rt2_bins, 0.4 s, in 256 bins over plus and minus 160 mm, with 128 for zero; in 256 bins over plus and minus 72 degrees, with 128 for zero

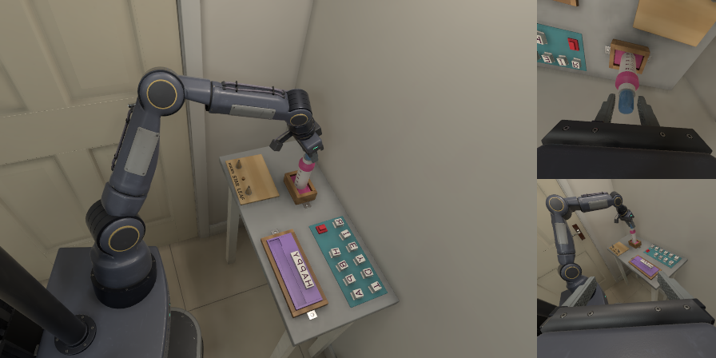R 344 -179 395, 21 86 -46, 94 -31 -14, 110. L 571 437 191, 37 17 -91, -41 91 0, 40. Base. Camera 307 -240 944, 14 60 -79, 99 -8 11

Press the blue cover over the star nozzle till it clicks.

0 128 128 128 128 128 128 0 127 127 133 128 128 128 158 128 128 128
